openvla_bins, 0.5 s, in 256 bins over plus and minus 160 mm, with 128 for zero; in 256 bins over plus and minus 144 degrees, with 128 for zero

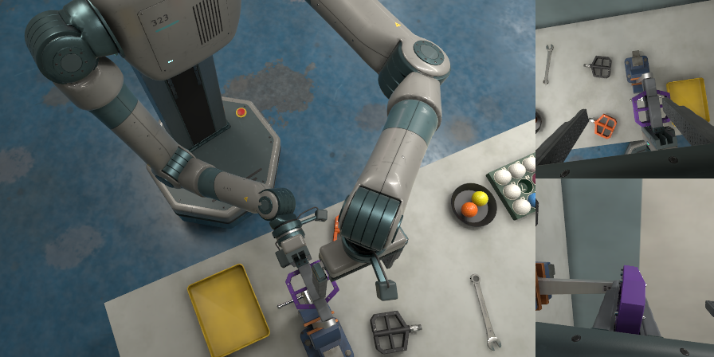R 120 283 899, 39 87 -29, -13 -26 -96, 18. L 162 182 806, 9 49 86, -92 38 -12, 128. Camera 1196, 0 -31 -95

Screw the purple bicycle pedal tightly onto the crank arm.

128 128 128 128 129 128 1 128 128 128 128 128 128 254
